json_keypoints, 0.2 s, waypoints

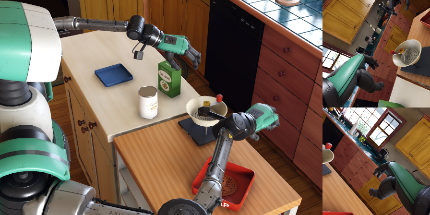R 666 -7 171, 45 19 -87, 75 45 49, 43, tips 15 18 125, 24 75 125, 7 75 125, -10 40 66, -22 40 59. L 563 347 187, 43 11 -90, -80 51 -32, 50, tips 15 -15 124, 24 -79 125, 6 -79 125, -10 -40 66, -21 -40 59. Base. Camera 136 -771 922, 23 76 -61, 96 -29 0
{"right": {"points": [611.4, -29.9, 275.7, 642.5, -21.1, 155.9, 689.3, 7.1, 186.5], "thumb": [14.8, 17.7, 124.7], "index": [23.9, 75.3, 125.1], "middle": [6.5, 75.1, 125.3], "ring": [-9.9, 40.5, 66.1], "little": [-21.6, 39.5, 59.0]}, "left": {"points": [510.8, 334.0, 294.9, 534.8, 365.0, 176.3, 590.2, 329.5, 198.6], "thumb": [15.3, -14.5, 124.3], "index": [23.6, -79.1, 125.3], "middle": [6.4, -79.0, 125.4], "ring": [-9.8, -40.1, 65.9], "little": [-21.4, -39.6, 59.1]}, "base": [0.0, 0.0, 0.000]}

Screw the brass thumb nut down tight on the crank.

{"done": true}
